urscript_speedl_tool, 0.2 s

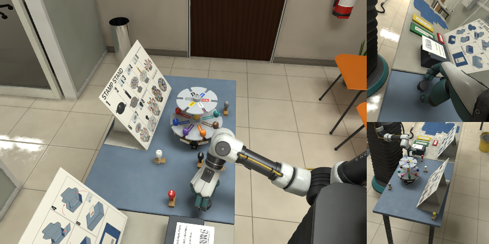R 68 843 467, 0 100 0, -55 0 -83, 44, tips 15 17 124, 24 77 125, 7 77 125, -10 40 66, -21 39 60. Base. Camera 888, -1 71 71, 100 1 0

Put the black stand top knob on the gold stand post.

speedl(in_tool([0.000, 0.001, 0.043, 0.00, 0.00, 0.00]), a=5)
rq_move(137)
set_thumb([0.000, 0.000, 0.000])
set_index([0.000, 0.000, 0.000])
set_middle([0.000, 0.000, 0.000])
set_ring([0.000, 0.000, 0.000])
set_little([0.000, 0.000, 0.000])
set_base([0.000, 0.000, 0.00])
